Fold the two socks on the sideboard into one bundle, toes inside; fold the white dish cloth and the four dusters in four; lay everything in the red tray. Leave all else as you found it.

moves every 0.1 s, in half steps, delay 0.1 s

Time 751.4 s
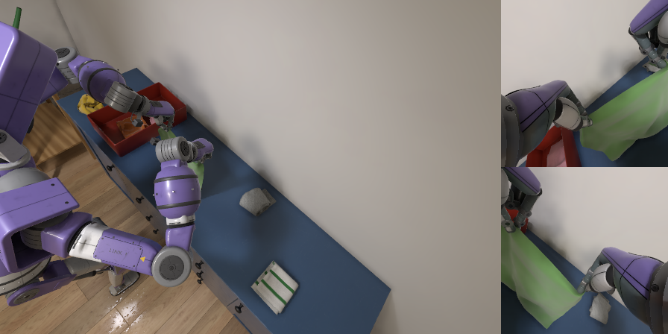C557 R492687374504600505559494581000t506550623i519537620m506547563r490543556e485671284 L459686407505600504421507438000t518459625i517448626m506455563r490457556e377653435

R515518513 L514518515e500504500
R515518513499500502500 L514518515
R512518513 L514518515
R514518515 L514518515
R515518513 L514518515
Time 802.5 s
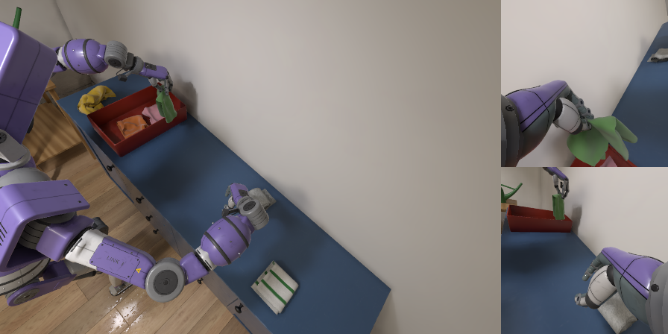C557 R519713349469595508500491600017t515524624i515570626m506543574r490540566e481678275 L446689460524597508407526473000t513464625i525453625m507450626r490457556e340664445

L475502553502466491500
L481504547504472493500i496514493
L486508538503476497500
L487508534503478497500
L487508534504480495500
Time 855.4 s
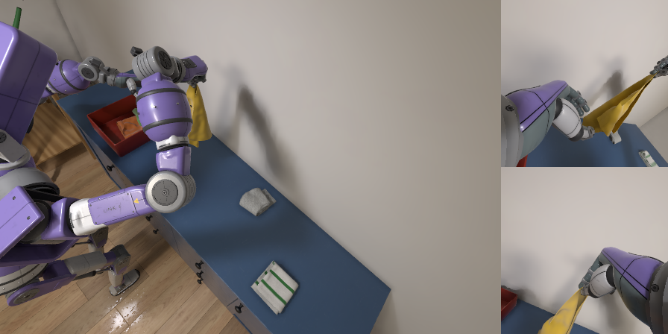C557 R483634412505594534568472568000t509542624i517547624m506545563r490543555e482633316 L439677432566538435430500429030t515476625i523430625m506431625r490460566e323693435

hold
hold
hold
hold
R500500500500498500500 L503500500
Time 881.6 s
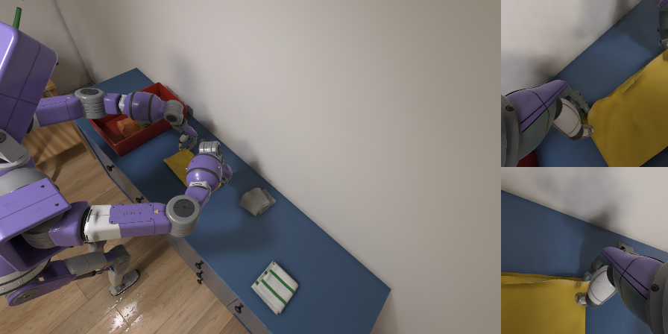C557 R508741384470593478591535524013t515527624i515567625m507543574r490540566e485672315 L468741425473591470426460446024t515473625i524434625m506434626r490460566e387682423

R500500500 L500500500503500500500
R502500501501500498500
L500500500501500498500
hold
hold
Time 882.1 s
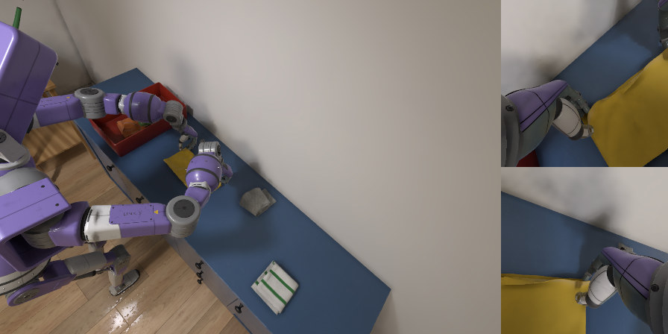C557 R508741384471593479591533525013t515527624i515567625m507543574r490540566e485672315 L468741425474592471426462445024t515473625i524434625m506434626r490460566e387682423

hold
R502502501511500491500 L502502501511500491500
R505504504523500480500 L503504503521500481500e470506522
R502504504525500477500 L503506500525500477500
R503504505524500478500 L504504501522500477500
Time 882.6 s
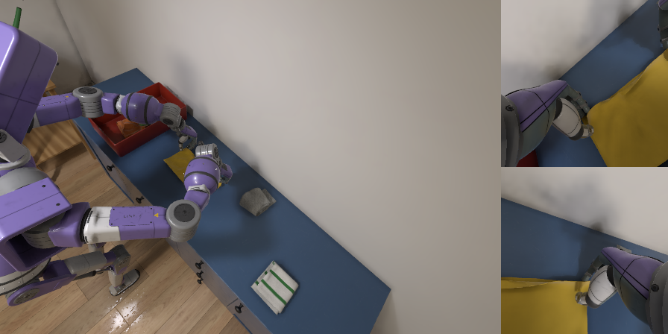C557 R509742385481597489594522527013t515527624i515567625m507543574r490540566e486673309 L469742426482597481423475442024t515473625i524434625m506434626r490460566e382684427

R505502507519500484500 L507502504516500485500
R506502508509500492500 L508502507508500491500
R509500511505500494500 L510500506505500494500
R509500511505500494500 L509500511507500495500
R508500509507500495500 L509500508507500495500
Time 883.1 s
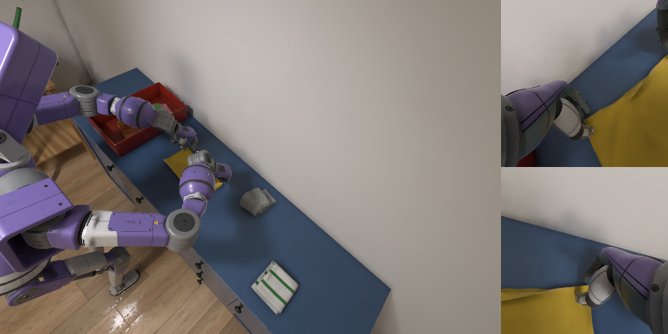C557 R511742388492600501595508529013t515527624i515567625m507543574r490540566e486675306 L471742427494600493421491440024t515473625i524434625m506434626r490460566e380685427

R508502509505500497500 L509500508505500494500
R509502508504500495500 L509500508505500494500
R508500509505500494500 L509500511505500494500
R508500509505500494500 L509502508504500495500
R508498509507500495500 L509500508505500497500
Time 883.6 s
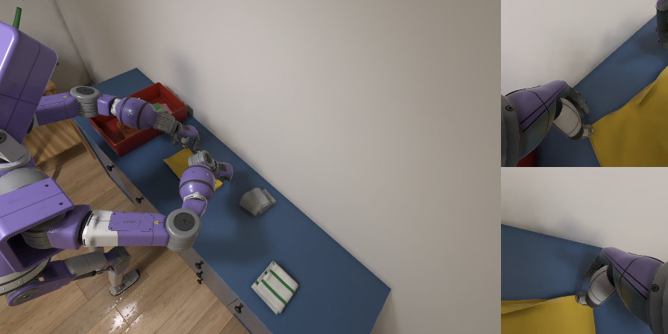C557 R513742390496600506596503529013t515527624i515567625m507543574r490540566e486676306 L474742430499600498420497439024t515473625i524434625m506434626r490460566e380686427

R509490508505500497500e502492501 L506492508505500497500
R510482504503500497500 L503480508503500497500
R509476502503500497500 L503476508503500497500
R509476502503500497500 L503476508503500497500e499484507
R509476505 L503478508503500497500
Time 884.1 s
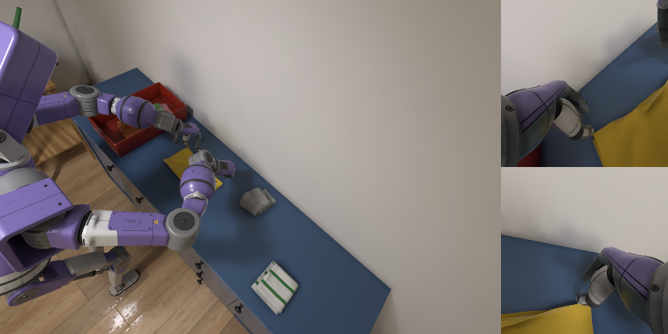C557 R516739392499600510596498530013t515527624i515567625m507543574r490540566e486674306 L476739432502600501420502439024t515473625i524434625m506434626r490460566e380685427

R509476505503500497500 L503478508
R507478504 L503476508503500497500
R506480502501500498500 L503478508
R504488501501500498500 L502486507
hold
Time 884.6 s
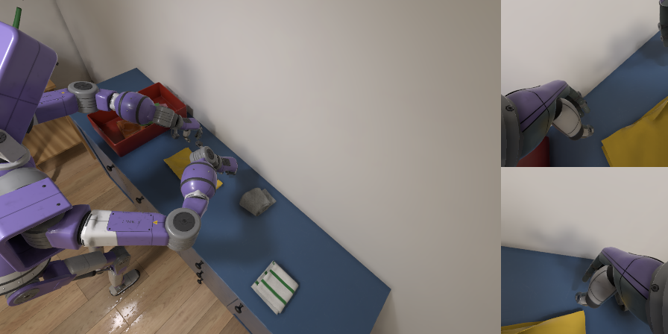C557 R518733393501599511595495530013t515527624i515567625m507543574r490540566e486672306 L477733434504600504420505440024t515473625i524434625m506434626r490460566e380681429

R502500501 L500500500
hold
R500498497500498500500 L500500497500502500500t500502500i500497500m500497500
R504488483503488500500 L499494492500512500500t500508500i500492500m500492500
R510476467504476501500 L498486487500524500500t500513500i500487500m500487500
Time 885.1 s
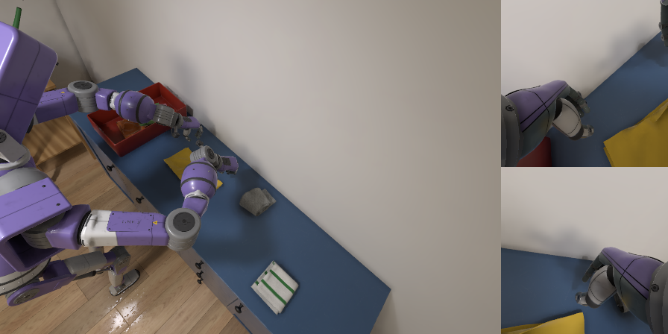C557 R518732393501599512595495531013t515527624i515567625m507543574r490540566e487672303 L477732434504600504419505441027t515474625i524432625m506432626r490460566e380681429

R513470461504470501500 L497482485500530500500t500513500i500487500m500487500
R513470461504470501500 L497482482499532502500
R514472459504470501500 L497482485499532502500
R511472459503470503500 L497482485499532502500t500502500e491484511
R511472459503470503500 L497482485499530502500e492484509
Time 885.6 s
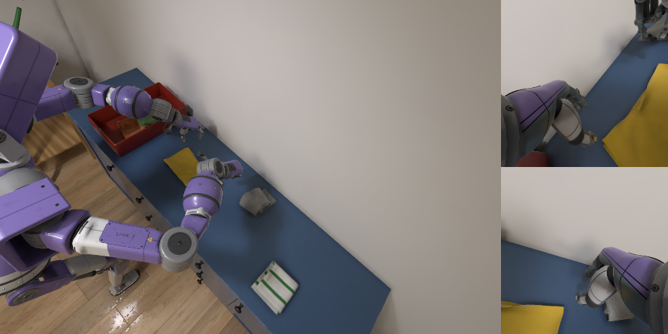C557 R521724382497599516583494555013t515527624i515567625m507543574r490540566e486667286 L476727430504600502406504466055t515488625i524418625m506418626r490460566e376678432

R513472461504470501500 L499484483498530499500e493488508
R509480463506470502500 L501492477498532499500
R505486464505470504500 L501502472499532502500
R503490466503472505500 L503504469500532503500
R505490467503472505500 L505504467500532503500
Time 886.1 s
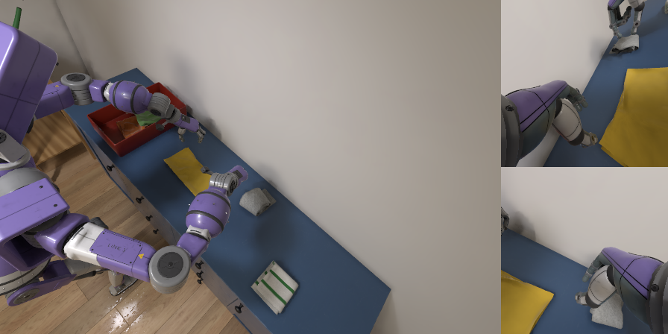C557 R523719373491598518566493574013t515527624i515567625m507543574r490540566e484664277 L476725425504600501400504492056t515489625i524418625m506418626r490460566e376676433

R503490466503472505500 L503506466500532500500
R503490466503472505500 L503506469500532500500
R503488466505470504500 L503504469499532502500
R502488467505472504500 L503504469499530502500
R503490466502472504500 L503506469500532500500
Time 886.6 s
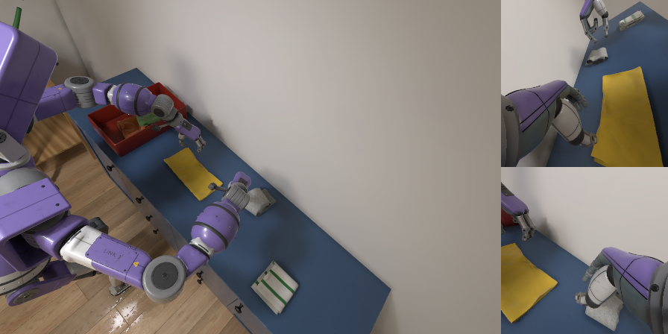C557 R524715364482597518545492589013t515527624i515567625m507543574r490540566e482664272 L477726416503600500403503523056t515489625i524418625m506418626r490460566e379678431

R503490469502472504500e502496504 L503506469502532501500
R500494479502478504500 L504510471502524501500
R501496487500486503500 L504514477500518500500
R498500490500488503500 L503518479499516502500
R499500492502488501500 L504516480500516500500
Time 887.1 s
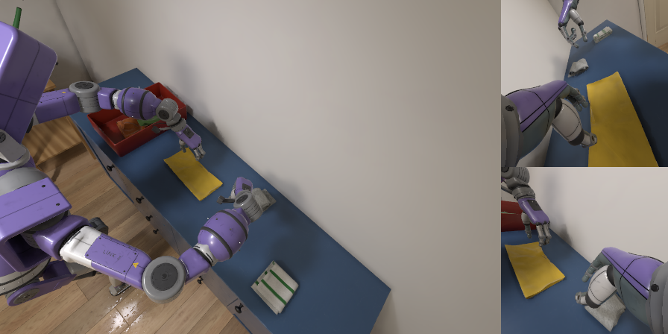C557 R524713357476596515526491596013t515527624i515567625m507543574r490540566e482664272 L478729408502600500411502546056t515489625i524418625m506418626r490460566e383680427

R499502492500490500500 L506516478500514500500
R499500492499490502500 L504516477500514500500
R499500492500490503500 L504516477500516500500
R499500492500490503500 L504516480500516500500
R498500490499488502500 L504518480500514500500
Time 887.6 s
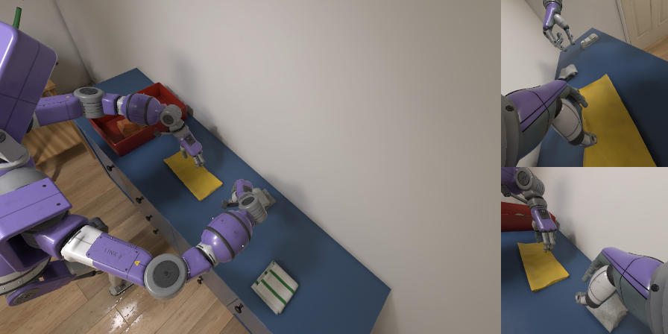C557 R524713354472595513515491598013t515527624i515567625m507543574r490540566e483665274 L479733401502600499420502560056t515489625i524418625m506418626r490460566e388683422

R499500492500488500500 L504516480502514501500
R499500492502490501500 L504516477502516501500
R499500492500490503500 L504516480500514500500
R500500494 L503510487500508500500
hold
